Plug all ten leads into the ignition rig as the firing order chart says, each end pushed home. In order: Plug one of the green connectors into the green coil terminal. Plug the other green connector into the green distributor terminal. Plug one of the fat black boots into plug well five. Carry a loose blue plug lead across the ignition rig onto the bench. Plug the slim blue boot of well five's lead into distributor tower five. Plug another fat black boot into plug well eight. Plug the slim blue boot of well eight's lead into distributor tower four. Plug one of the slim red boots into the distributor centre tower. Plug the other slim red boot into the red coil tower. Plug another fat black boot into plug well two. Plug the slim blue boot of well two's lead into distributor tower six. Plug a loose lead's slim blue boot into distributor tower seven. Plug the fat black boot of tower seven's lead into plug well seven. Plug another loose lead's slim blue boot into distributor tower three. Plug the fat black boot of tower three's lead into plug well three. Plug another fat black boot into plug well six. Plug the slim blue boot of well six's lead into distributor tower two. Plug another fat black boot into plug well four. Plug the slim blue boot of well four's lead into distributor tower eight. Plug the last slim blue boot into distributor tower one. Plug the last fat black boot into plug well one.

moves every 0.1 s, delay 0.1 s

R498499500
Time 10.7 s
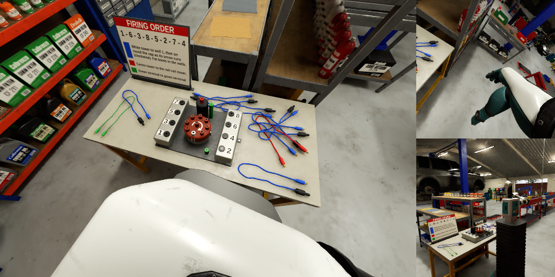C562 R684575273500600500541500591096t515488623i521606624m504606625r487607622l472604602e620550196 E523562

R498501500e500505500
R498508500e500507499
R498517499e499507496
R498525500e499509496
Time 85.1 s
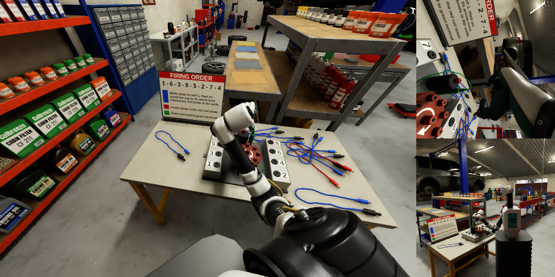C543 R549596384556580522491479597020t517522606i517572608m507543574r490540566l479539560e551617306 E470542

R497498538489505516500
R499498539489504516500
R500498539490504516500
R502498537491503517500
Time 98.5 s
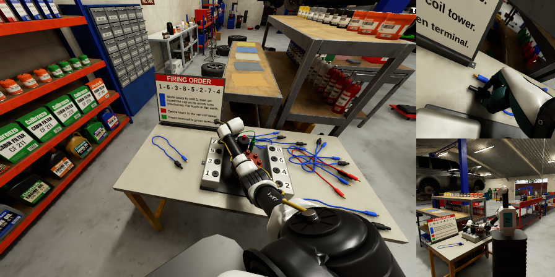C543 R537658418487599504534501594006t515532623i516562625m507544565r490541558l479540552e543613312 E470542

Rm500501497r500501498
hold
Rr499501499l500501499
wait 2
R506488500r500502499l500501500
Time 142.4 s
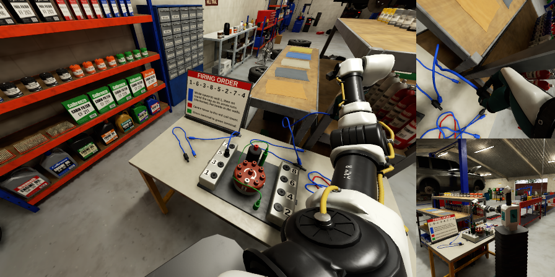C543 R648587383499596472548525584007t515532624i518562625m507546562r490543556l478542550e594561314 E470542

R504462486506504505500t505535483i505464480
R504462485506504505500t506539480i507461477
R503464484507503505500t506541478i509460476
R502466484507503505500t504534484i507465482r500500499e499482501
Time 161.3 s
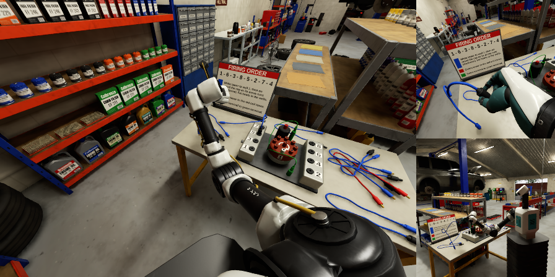C543 R511590415467567566589499545007t516532624i515562625m507546562r490543556l478542550e521611312 E470542

R507543487491499493500t505532486i507468485m500500499r499501499
R505534490488497490500t504524491i505475490l500501499
R502527492486496488500t503519494i504480493
R501522493485495488500t502522492i504478491l501500500
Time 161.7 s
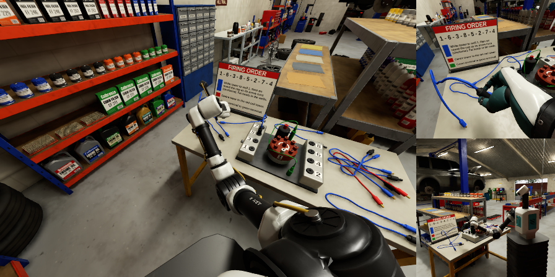C543 R514606410474580554588496548008t517531624i515562625m507546561r489544555l478543550e522615308 E470542

R501521493485495489500t502520493i504480492m500500501l501499501
R502522492485495489500r500500501
R503523492485495488500
R503524492485496488500t501520493
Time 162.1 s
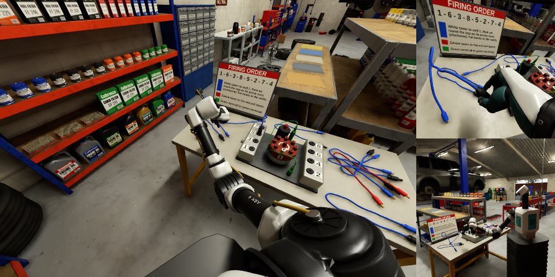C543 R515617407485593533583494555008t517531624i517562625m507546562r490544556l478542550e521614309 E470542

R502525492486496488500
R502525492486495488500
R502526492485495488500
R502525492485495489500
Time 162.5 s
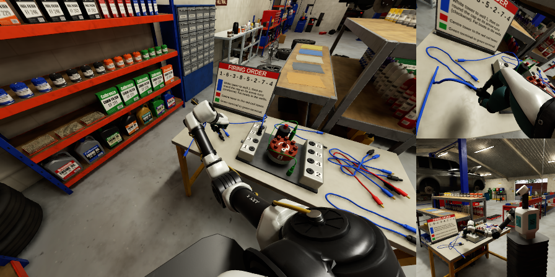C543 R517628403500599512578493562008t516531624i517562625m507546562r490544556l478542551e518612310 E470542

R502525492486495489500
R503524491486495488500
R503524491486495488500
R504523490485495488500
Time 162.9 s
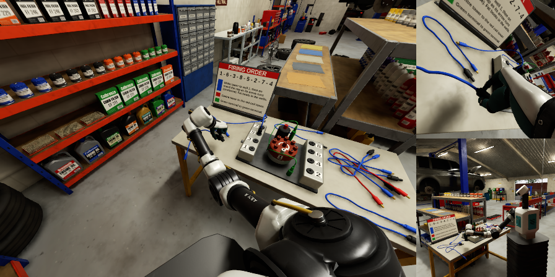C543 R519639399515598492572494569008t516531624i517562625m507546562r490544556l478542551e516611311 E470542

R505523490485495489500t503520493
R506526490485495489500
R507530490487496489500
R505529491491497492500
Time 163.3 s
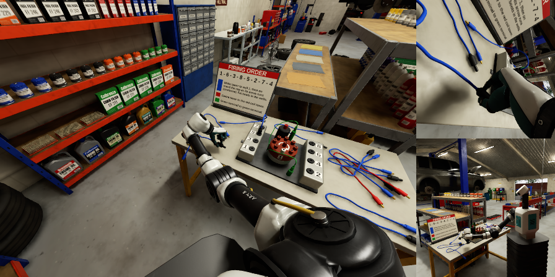C543 R522650395531591473567499574008t517531624i517562625m507546562r490544556l478542551e513608313 E470542

R503523494495498496500t502515496i501485495
R502513497498499499500t500505499i500495499
R501504498t500499500i500501500
R500499498500500500500t500497500i501503500
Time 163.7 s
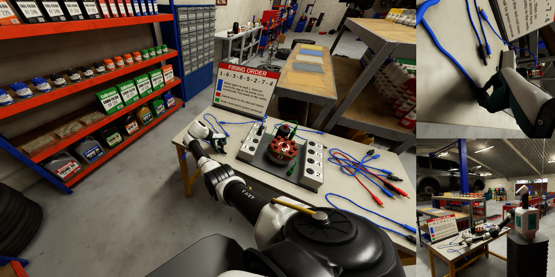C543 R523657394535588469566500575010t517529624i516563626m507546562r490544556l478542551e513607313 E470542

Rt500496500i501505500
Rt499491500i500510500m500499505r500498503l500498504
Ri499509500m500499506r501496504l500499503
Rt499495500i498505500m499500506r500499504l501498506
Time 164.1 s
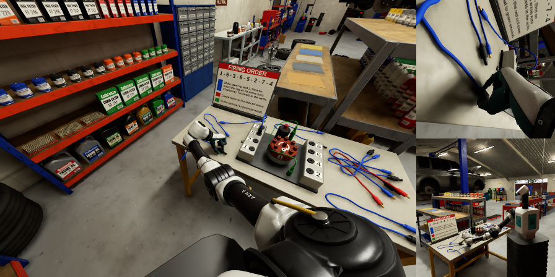C543 R523657394535588469566500575021t516522624i517572626m507545566r490541558l478540553e513607313 E470542

Rm499500506r500499503l501499503
Rm500499505l500500502
Rm500500502r500501504l500500502
Rm500500502r500501503
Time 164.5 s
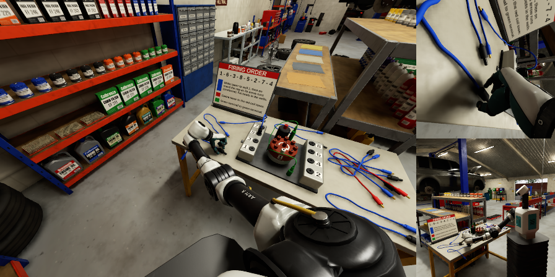C543 R523657394535588469566500575024t515520624i515574626m506544572r490541562l478540557e513607313 E470542

Rm500500502r500500503
Rm500500502l501500502
R499496500m500500501
R496486502r500499501
R493475504
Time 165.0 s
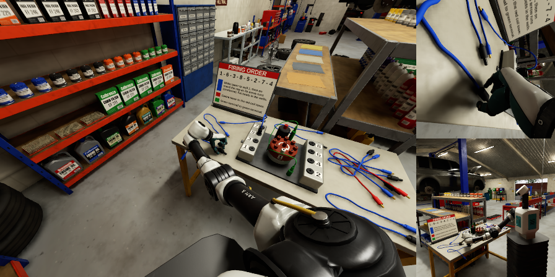C543 R523657394535588469566500575024t515520624i515573626m506544574r490541565l479539559e512606313 E470542

R491469506
R491469506
R494469503
R498468500
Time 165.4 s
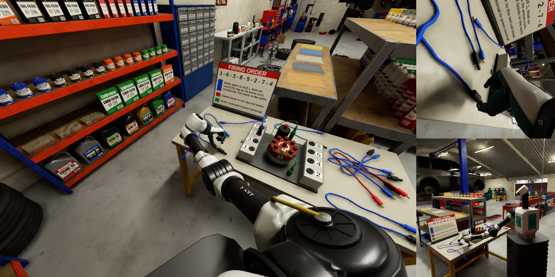C543 R519645397535588469566500575024t515520624i515573626m506544574r490540566l479539560e510602316 E470542

R500467499
R500469499
R500479498
hold
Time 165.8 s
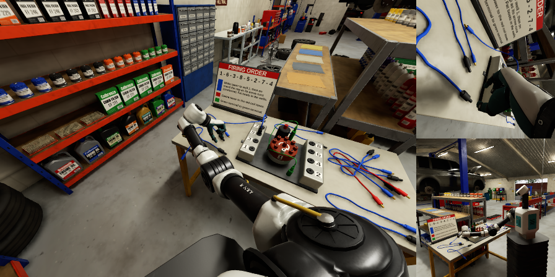C543 R519633397535588469566500575024t515520624i515573626m506544574r490540566l479539560e510601317 E470542

hold
hold
hold
R492492499501497502500i500499500
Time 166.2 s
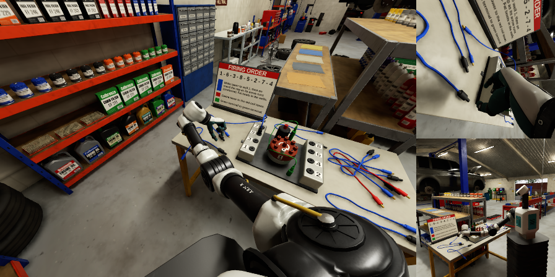C543 R519633397535588469566500575024t515520624i515573626m506544574r490540566l479539560e510601317 E470542

R483488498501493504500t500509499i501491499m500500499l500500499
R471488498501489507500t500503500i500497500m500500501l500499500
R464493497501486509500t500512498i501489498m500500499r500500499l500500499
R460495497502484511500t499498500i499502500m500500501r500500501l500500501
